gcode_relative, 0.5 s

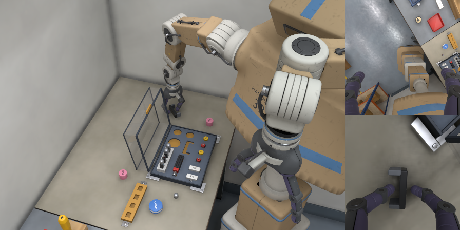R -61 -628 23, 0 0 -100, 96 -27 0, 27, tips 0 -22 146, 0 22 147. L 378 143 666, 2 0 -100, 0 -100 0, 126, tips 0 75 146, 0 -74 147. Base. Camera 766 337 1275, -46 -53 -71, -75 66 -1

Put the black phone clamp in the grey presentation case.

T1 G91 G1 X0.0 Y0.0 Z0.0 A0.0 B0.0 C0.0 S9.0
T1 M100 (thumb) 0.0 10.3 0.0
T1 M100 (index) 0.0 -9.8 0.6
